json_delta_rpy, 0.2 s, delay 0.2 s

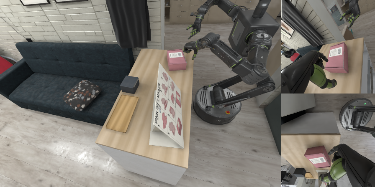R 454 -83 173, 64 75 -17, -27 1 -96, 50, tips 15 3 125, 15 90 125, 7 44 74, -10 41 66, -21 39 59. L 458 253 180, 12 -15 -98, -62 76 -19, 45, tips 15 -5 124, 15 -88 125, 7 -43 74, -10 -40 66, -21 -39 59. Base. Camera 568 1130 761, 23 -61 -75, -97 -20 -13

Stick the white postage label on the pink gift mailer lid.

{"right": {"position": {"x": 0.6, "y": -0.6, "z": -0.3}}, "left": {"position": {"x": 0.5, "y": -0.4, "z": -0.1}, "grip": 0.48}}
